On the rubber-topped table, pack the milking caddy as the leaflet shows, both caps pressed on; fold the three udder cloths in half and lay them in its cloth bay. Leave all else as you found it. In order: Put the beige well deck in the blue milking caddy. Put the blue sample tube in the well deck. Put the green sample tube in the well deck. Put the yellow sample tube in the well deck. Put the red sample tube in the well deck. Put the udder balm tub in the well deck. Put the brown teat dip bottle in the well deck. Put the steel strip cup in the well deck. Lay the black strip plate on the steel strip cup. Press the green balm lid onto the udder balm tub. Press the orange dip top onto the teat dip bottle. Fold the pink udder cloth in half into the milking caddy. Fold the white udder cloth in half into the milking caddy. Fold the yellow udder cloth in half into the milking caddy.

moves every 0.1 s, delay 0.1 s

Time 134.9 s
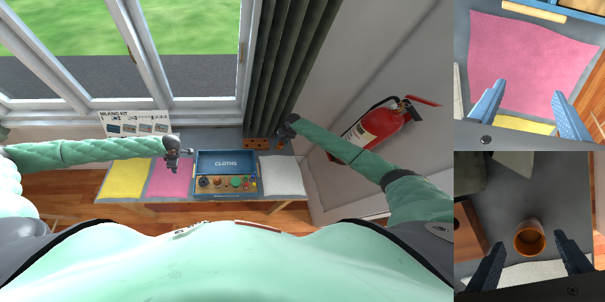C558 R592715403500600500600500501063e654629296 L423694348485599500501500400060e325594298 E500557

R500505499 L455512499500500494500
R500506499 L456513499500500494497
R500505499 L456512499500500495500
R500505499 L458512498500500495500
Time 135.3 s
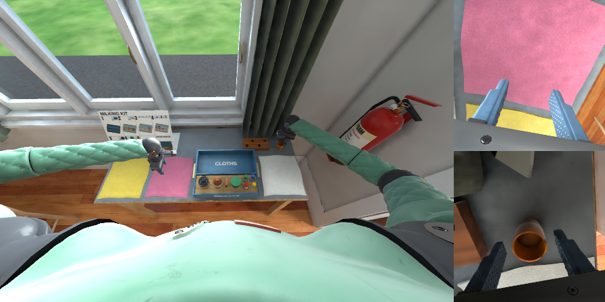C558 R592718403500600500600500501063e653630296 L404700348493600500500500400053e316587284 E500557

R500504499 L462511499501500495500
R500504499 L469508499501500496497
R501503499 L478505499500500497500
R501502499 L486503499
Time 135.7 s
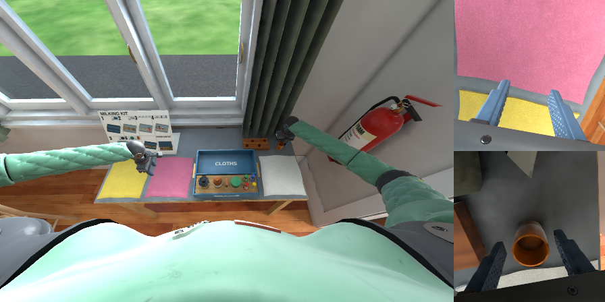C558 R592720403500600500600500501063e652631296 L390704348500600500500500400050e312582275 E500557

hold
L499499499
hold
hold
hold
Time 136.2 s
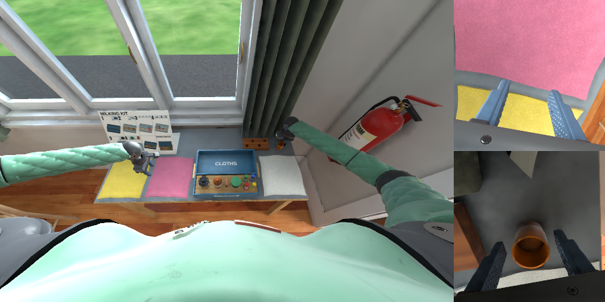C558 R592720403500600500600500501063e652631296 L388705348500600500500500400050e312581274 E500557

hold
R502499499 L502498499
R503499499 L503498499
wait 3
R500499499500500500491
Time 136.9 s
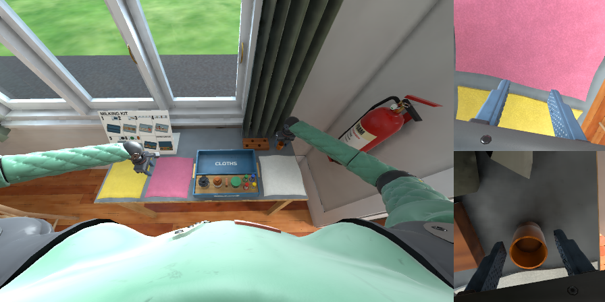C558 R593720403500600500600500501063e652631296 L389705348500600500500500400050e312581274 E500557

R500499499500500500460
R501499499500500500460
R501499499500500500460
R501499499500500500490
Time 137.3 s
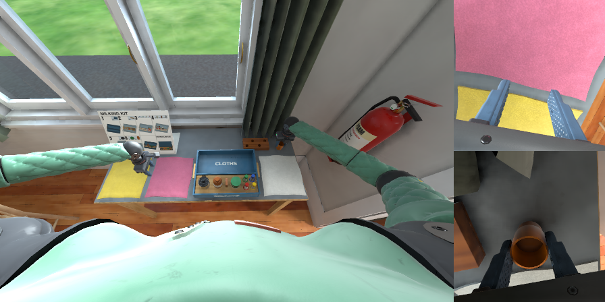C558 R593720403500600500600500501040e652631296 L389705348500600500500500400050e312581274 E500557

R501499499500500500490
R501499500500500500490
hold
R500499499
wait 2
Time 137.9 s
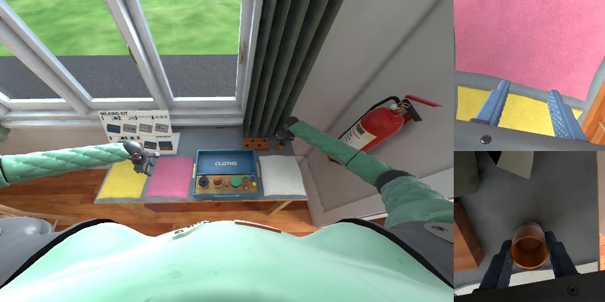C558 R593720403500600500600500501040e652631296 L389705348500600500500500400050e312581274 E500557

hold
R501491498
R501481497
R501472497
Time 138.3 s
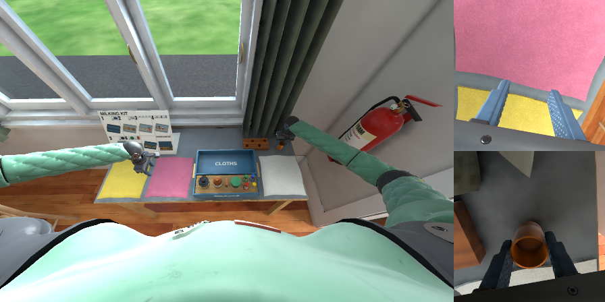C558 R593717402500600500600500501040e654630295 L389705348500600500500500400050e312581274 E500557

R500467496
R499464495
R497464493500499500500e507488504
R490465490500497500500e506489505
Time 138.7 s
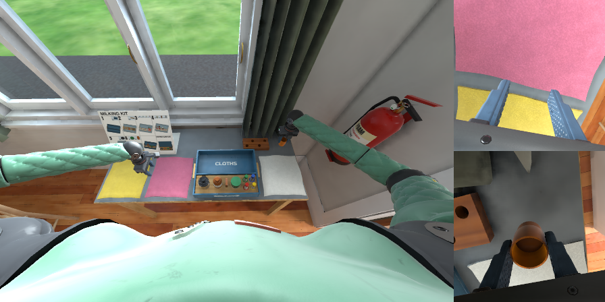C558 R592702400500600500600500502040e658625295 L389705348500600500500500400050e312581274 E500557

R482468485500496500500
R472476479499494500500
R465483475499492500500
R461489473500491500500
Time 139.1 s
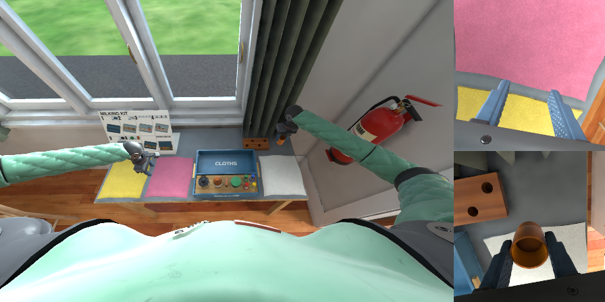C558 R580691392501600500599499510040e660623295 L389704348500600500500500400050e312581274 E500557

R459492472500491501500
R458494471500491501500
R458494471500491500500
R460494472499491500500
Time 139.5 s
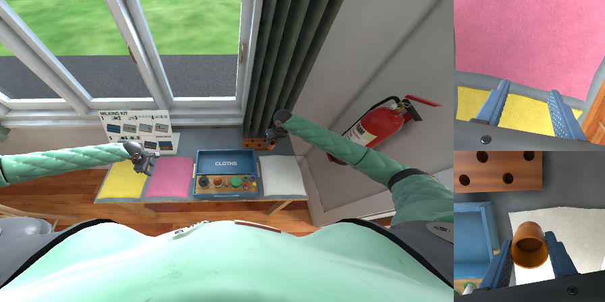C558 R562689381501600501597499524040e656627296 L389704348500600500500500400050e312581274 E500557

R459494472499491500500e484510512
R458494472500491500500
R459494472500491501500
R458494471500491501500
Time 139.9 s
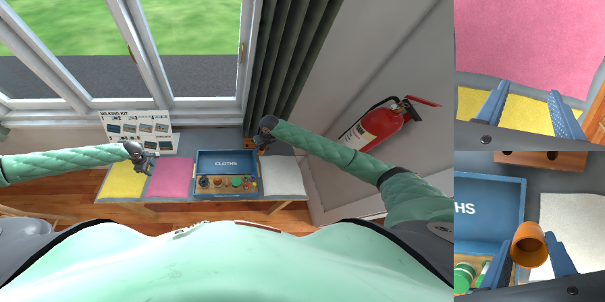C558 R544687369500600500593500537040e650632300 L389705348500600500500500400050e312581274 E500557

R459494472500491500500
R459494472500491500500
R459493472500491500500
R458493471499490500500
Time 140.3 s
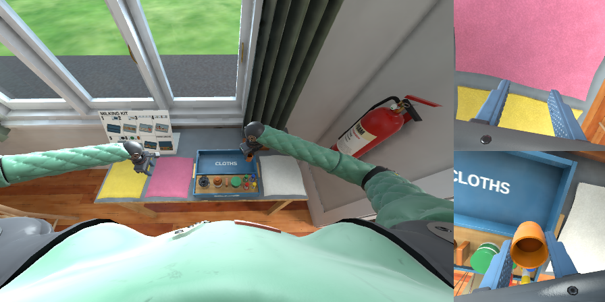C558 R526684357500600500587499549040e640638304 L389705348500600500500500400050e312581275 E500557

R459493472499491500500
R460494473500491500500
R459494472500491501500e468512516
R461494473500491501500
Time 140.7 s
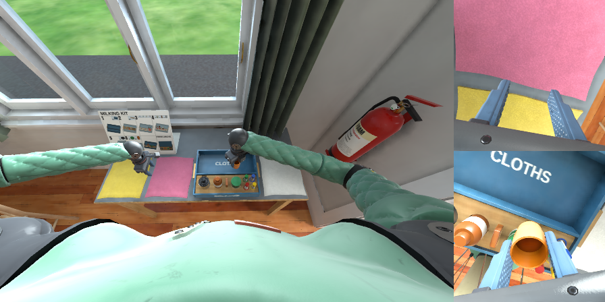C558 R508682345501600500580500561040e628644310 L389705348500600500500500400050e313581275 E500557

R462496473500492500500
R469501477500493500500
R475504481500495500500
R481506484500496501500
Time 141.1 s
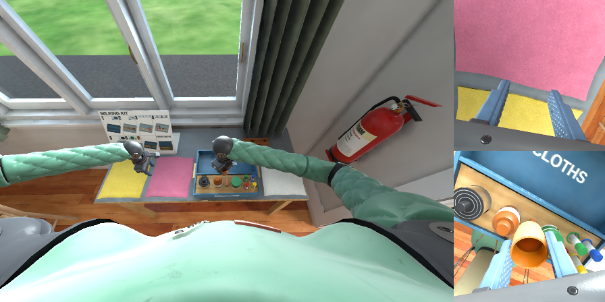C558 R494682336501600500573499569040e616649313 L390705348500600500500500400050e313581275 E500557

R485506487500497501500
R489505490500498500500
R491504493500498500500
R496502495
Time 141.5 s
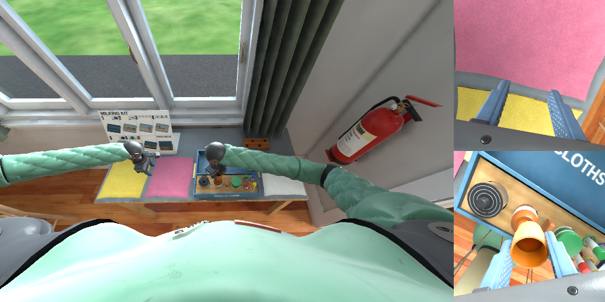C557 R488685332500600500570500571040e611652313 L390704348500600500500500400050e313581275 E500557

R499500497
hold
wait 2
R500500499
R500502499
